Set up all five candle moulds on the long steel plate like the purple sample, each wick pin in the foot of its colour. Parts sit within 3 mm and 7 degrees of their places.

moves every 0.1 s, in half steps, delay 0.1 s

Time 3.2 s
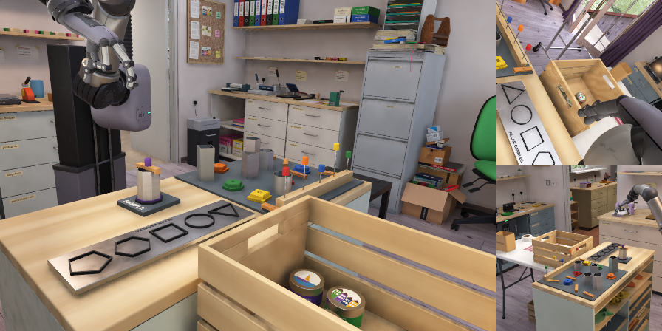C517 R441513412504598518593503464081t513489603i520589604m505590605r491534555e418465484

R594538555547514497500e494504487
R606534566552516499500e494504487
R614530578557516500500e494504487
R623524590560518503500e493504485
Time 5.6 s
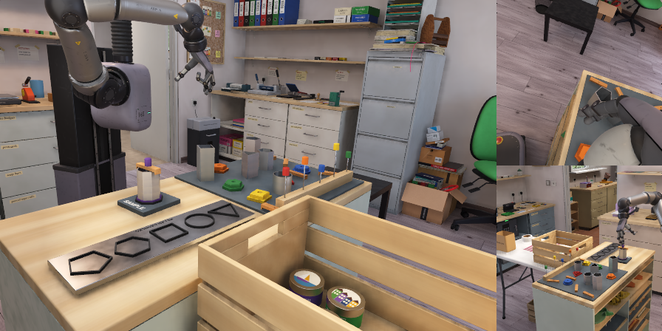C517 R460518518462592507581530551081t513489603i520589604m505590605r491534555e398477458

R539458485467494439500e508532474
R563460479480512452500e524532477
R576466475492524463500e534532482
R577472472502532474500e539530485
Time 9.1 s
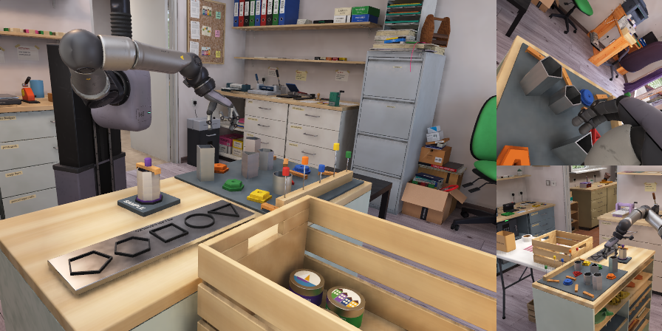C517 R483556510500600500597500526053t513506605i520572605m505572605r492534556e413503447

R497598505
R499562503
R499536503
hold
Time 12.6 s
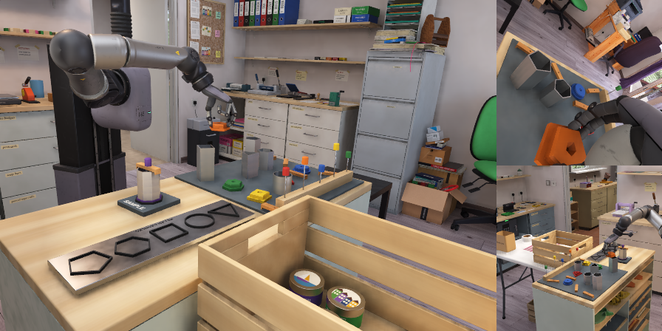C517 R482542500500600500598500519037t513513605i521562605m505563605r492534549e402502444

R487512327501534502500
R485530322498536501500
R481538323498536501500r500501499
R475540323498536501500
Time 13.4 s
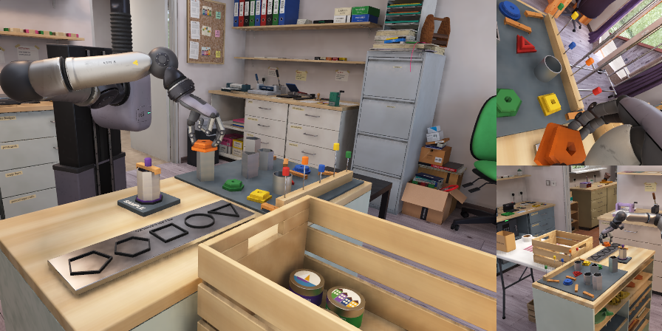C517 R476549445500600500598500482037t513513605i521562605m505563605r492536547e379520441

R436542334498536501500
R429540336498536501500
R421540339500538500500
R413540341500538500500
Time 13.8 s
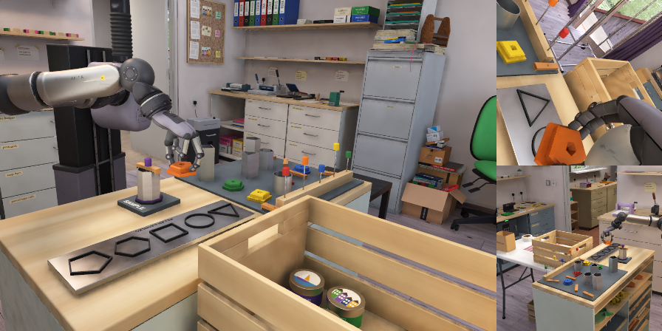C517 R466556418500600500593500463037t513513605i521562605m505563605r492536547e372526442

R408540345500536500500
R405538348498536501500
R406538352498534501500
R415538364499532503500
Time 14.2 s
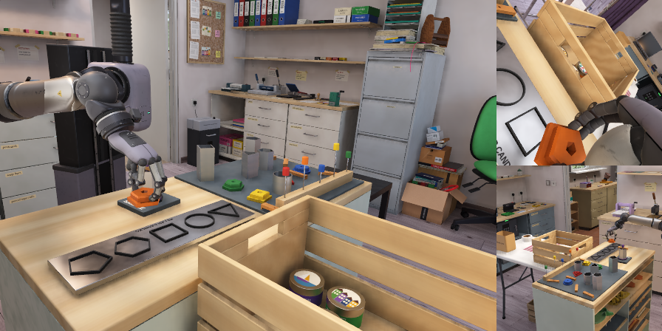C517 R452562393501600501584500445037t513513605i521562605m505563605r492536547e369529443

R427538381498528501500
R446544415498520501500
R465550446498514501500
R483544474
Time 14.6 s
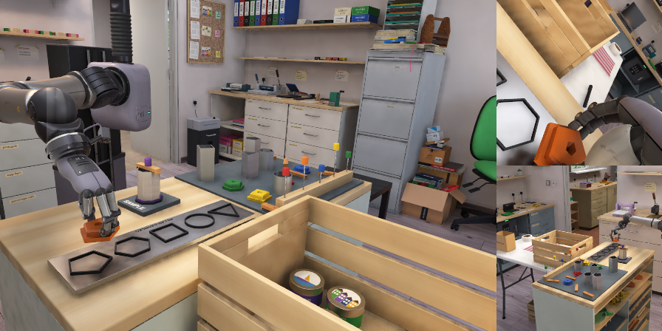C517 R441569375500600501575500434037t513513605i521562605m505563605r492536547e371528442

R492532490
R497522499
R501514502
R501508502
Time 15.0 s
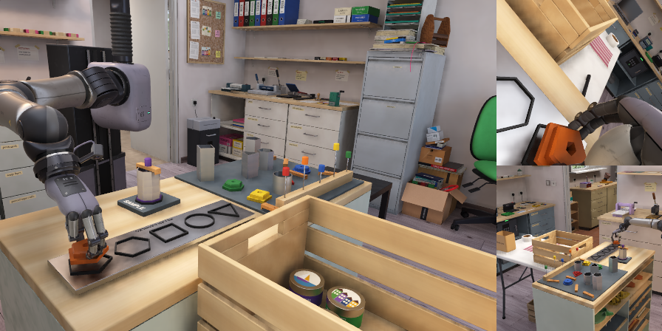C517 R440575373500600500573500432037t513513605i521562605m505563605r492536547e372528442

Rt503521496i498489498
hold
hold
hold
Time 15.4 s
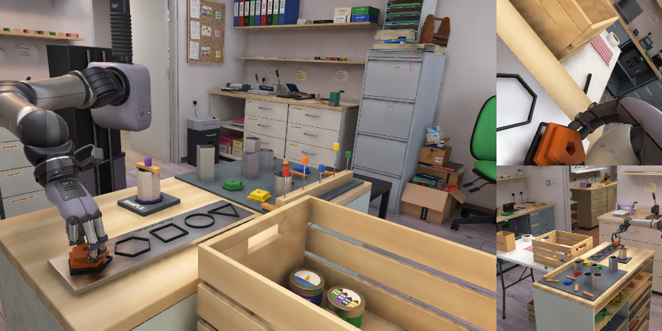C517 R440576372500600500573500432037t514513605i520562605m505563605r492536547e372528442

hold
R501496502
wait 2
R503498503498498501500
R503502503498496501500t500521496
R503502503496494501500
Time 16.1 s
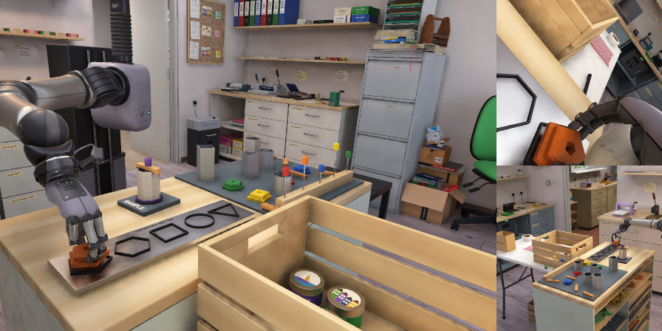C517 R440576372500600500574500433037t514513605i520562605m505563605r492536547e372527442

R501502504
R501502504
R501504502
R501504502
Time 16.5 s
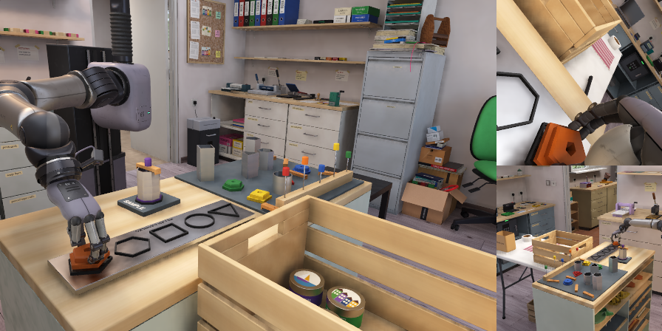C517 R440577372500600499575499434037t513513605i520562605m505563605r492536547e372528442

R501504502
R501504502
R499506503t501516497i499492498m500492497
R499506503t500505499i500497499m500497499
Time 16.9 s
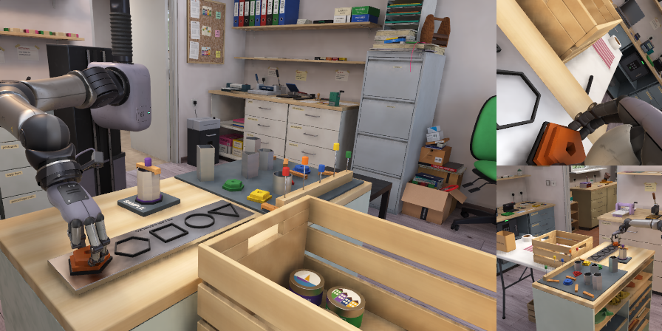C517 R440578372500600499575499434037t513513605i520562605m505563605r492536547e372527442

R499506503t500499500i500501500m500501500
Rt500499500i500502500m500502500
hold
hold
hold
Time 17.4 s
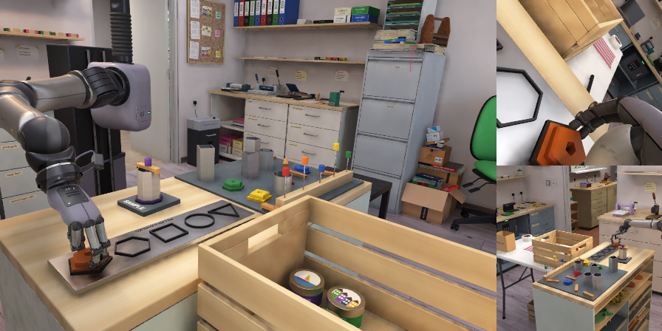C517 R440579372500600499575499434042t513510605i520564605m505565605r492536547e372528442

hold
R501498502t500495500i499506500m500506500r500500501
R501496502t499494500i499509500m500508500r500499504
Rt499496500m500508500r500498506
R503492501t499500500i500503500r500498506
R501482504i500499500m500500501r500499504
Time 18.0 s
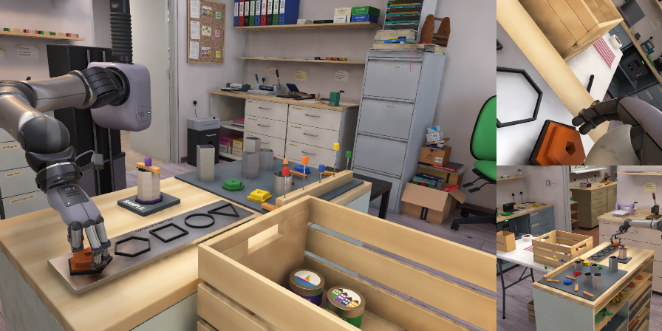C517 R440578372500600499575499434054t513506605i520572605m505573605r492534553e372528442

R504470505m500498500r500500503
R513462515500498500500t500501500
R529462530500494500500
R556470555500490500500
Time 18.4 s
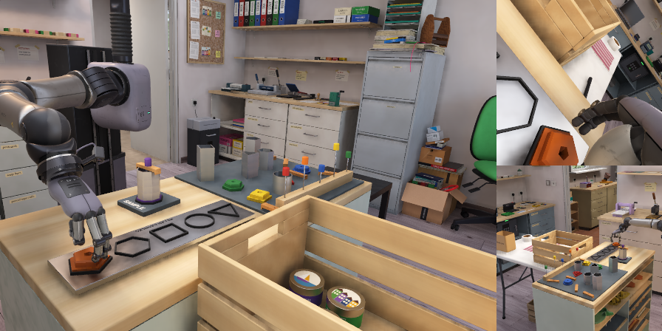C517 R442574374500600499576499435051t512507605i520571605m505571605r492534555e372527442

R583480580500486500500t500499500i500502500m500502500
R608488603500484500500
R622492620500480500500
R628494630502478499500t500499500
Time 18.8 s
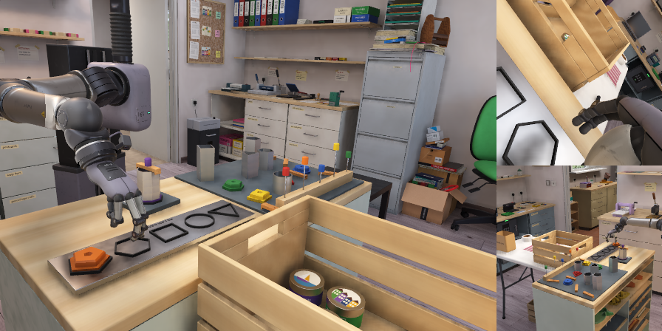C517 R456571388500600498581499441054t512507605i520573605m505573605r492534555e374525442

R626494639502478499500
R618494646502478499500
R610496653502478499500
R596496662502476499500e558474496
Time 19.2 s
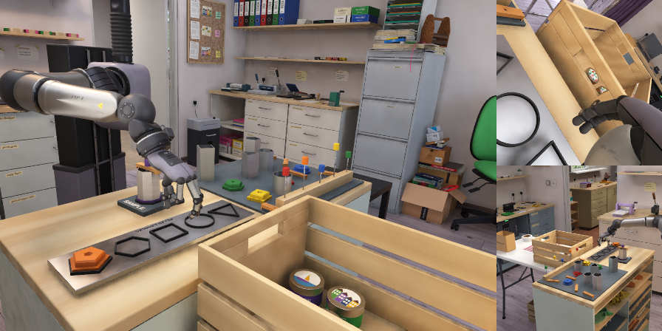C517 R476570410500600499587500451054t512506605i520573605m505573605r492534555e383520440

R584494670502476499500e556476498
R571494676502476499500
R560494680502478499500
R550494682502478499500
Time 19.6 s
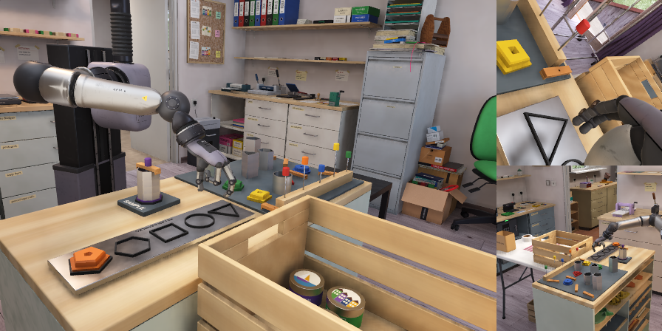C517 R488570436500600499593500463054t512506605i520573605m505573605r492534555e392516440

R543494680500478500500
R536496665500480500500
R530498646500482500500e566476514
R522508609502486499500
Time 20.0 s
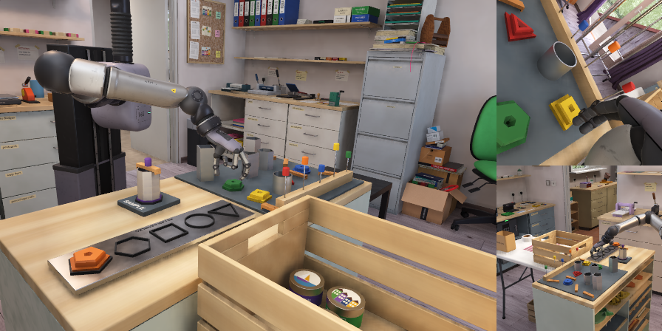C517 R495569465500600499597500474054t512506605i520573605m505573605r492534555e403510442

R513518571
R507520540
R502518518
R501512508
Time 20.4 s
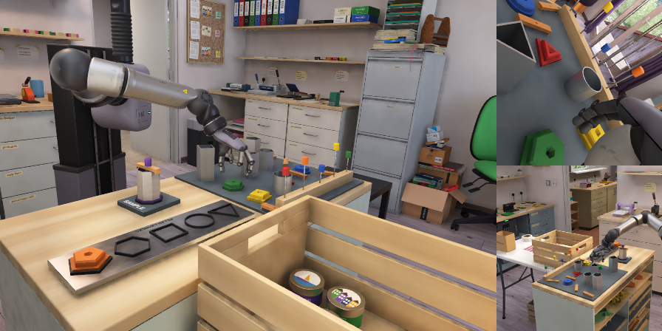C517 R496572472500600500597500477054t512506605i520573605m505573605r492534555e408510443

hold
hold
hold
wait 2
R499506503
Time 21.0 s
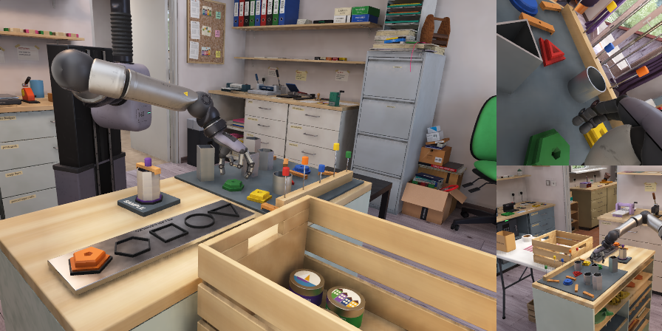C517 R496573472500600500597500477054t512506605i520573605m505573605r492534555e408510443

R499516503
R499526503
R501532502
R501528502
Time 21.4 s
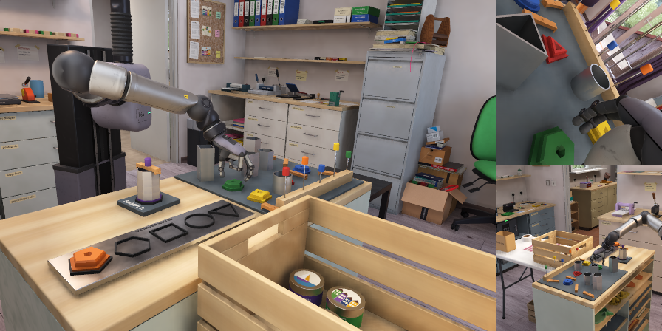C517 R496576472500600500597500477054t512506605i520573605m505573605r492534555e409511443

R499520503t500504500i500496500m500496500
R499512503i500495500m500495500
Rt500504500i500495500m500495500
R499504503t500504500i500495500m500495500
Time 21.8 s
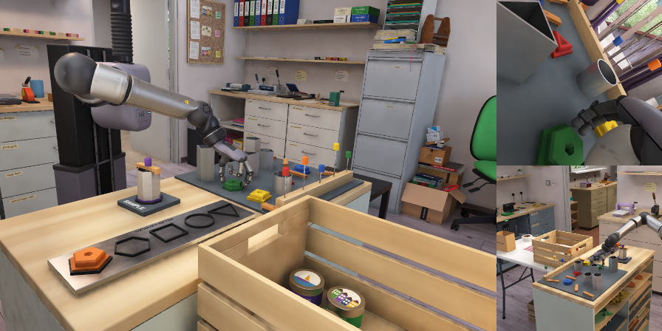C517 R496579472500600500597500477046t512510605i520568605m505569605r492534555e409512443

Rt500504500i500495500m500495500
Rt500504500i500495500m500495500
Rt500499500i501500500m500498500
Rt501507499i500498499m500498499
Rt501516497i499494499m500495498r500500498
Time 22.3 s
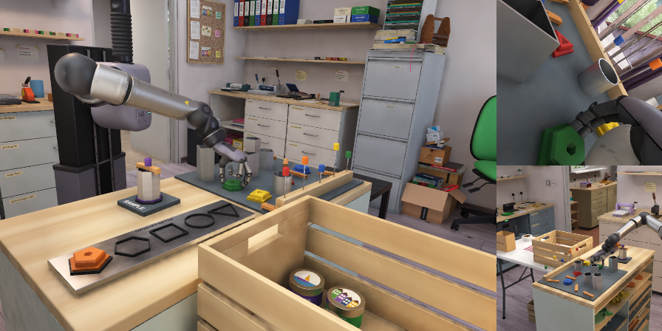C517 R496579472500600500597500477042t512510605i520565605m505565605r492534555e409512443

Rt501521496i499491499m500492498
R501498502i499490499m500491498r500500497
R501492502t501520496i499488498m499489498
R501480502r500500498
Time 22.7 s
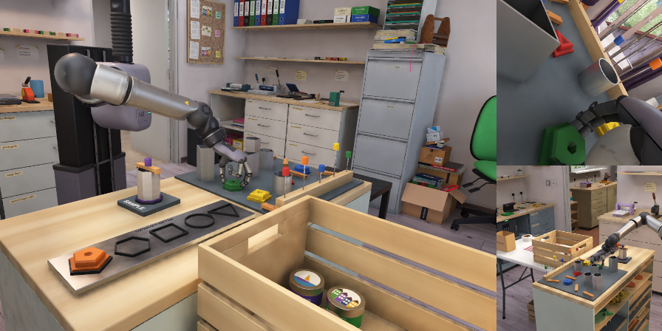C517 R496579472500600500597500477039t512513604i520564605m506564605r492534553e409512443

R499462492r500500498
R496444476500504500500
R492442444500508500500r500500498
R488456407500514500500
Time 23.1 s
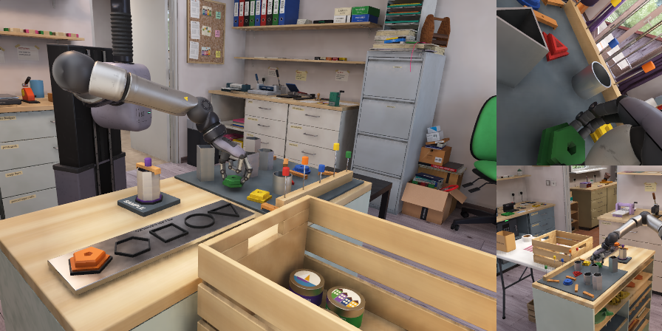C517 R496574470500600500597500476038t512513604i520564605m505564605r492534550e406510443

R485474372500518500500i499490498r500501498
R480486346498524501500e448526488
R473490332498526501500
R461492327498528501500r500501499
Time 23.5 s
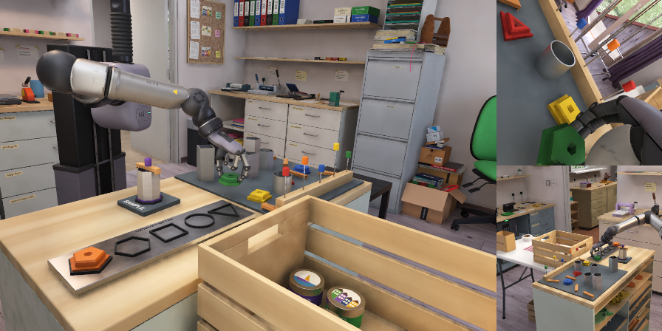C517 R494569450500600500594500466038t512513604i519564605m505564605r492535548e398513441

R447494328500528500500
R430494334500528500500
R414494343500528500500
R398494353498528501500
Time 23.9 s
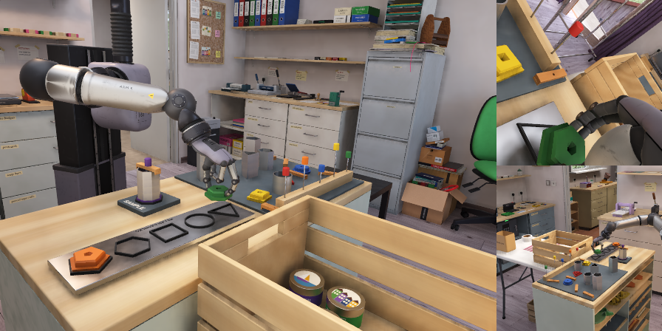C517 R485569423500600501588500452038t512513604i519564605m505564605r492536547e389517440

R385494363498528501500
R375494371498526501500
R377498385498524501500
R389502400500522500500
